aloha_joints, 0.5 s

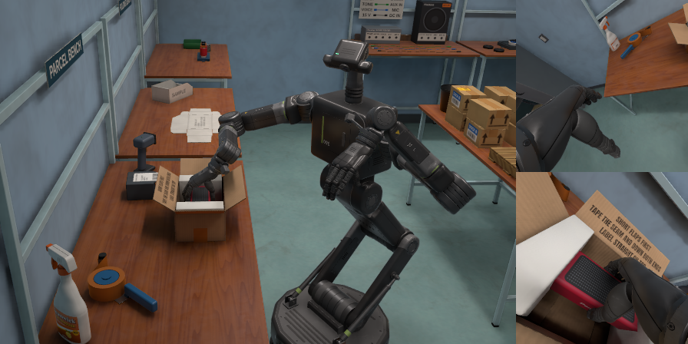R joints 68 41 -75 104 35 -90 86, 534 -207 83, 2 0 -100, 89 -46 1, 68, tips 16 3 124, 21 86 126, 4 86 126, -12 86 122, -28 88 109. L joints 65 75 -20 122 82 -103 37, 378 360 349, 0 0 -100, -100 0 0, 96, tips 15 12 123, 21 -106 124, 4 -106 125, -13 -107 122, -28 -104 102. Torso joints 290. Base. Camera 1333 1306 1012, -52 -74 -42, -83 56 3
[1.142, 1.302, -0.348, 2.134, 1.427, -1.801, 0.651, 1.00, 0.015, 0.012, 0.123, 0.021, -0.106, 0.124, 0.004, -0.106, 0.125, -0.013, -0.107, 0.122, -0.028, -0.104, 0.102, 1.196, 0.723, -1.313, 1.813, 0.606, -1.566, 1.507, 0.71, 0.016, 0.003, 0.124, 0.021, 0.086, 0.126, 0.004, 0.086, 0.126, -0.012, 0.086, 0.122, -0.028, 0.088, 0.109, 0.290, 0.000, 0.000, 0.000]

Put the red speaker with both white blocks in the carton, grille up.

[1.140, 1.302, -0.349, 2.134, 1.426, -1.799, 0.650, 1.00, 0.015, 0.012, 0.123, 0.021, -0.106, 0.124, 0.004, -0.106, 0.125, -0.013, -0.107, 0.122, -0.028, -0.104, 0.102, 1.160, 0.715, -1.336, 1.785, 0.568, -1.522, 1.524, 0.55, 0.016, 0.045, 0.117, 0.020, 0.064, 0.124, 0.004, 0.073, 0.123, -0.013, 0.080, 0.121, -0.028, 0.087, 0.109, 0.291, 0.000, 0.000, 0.000]
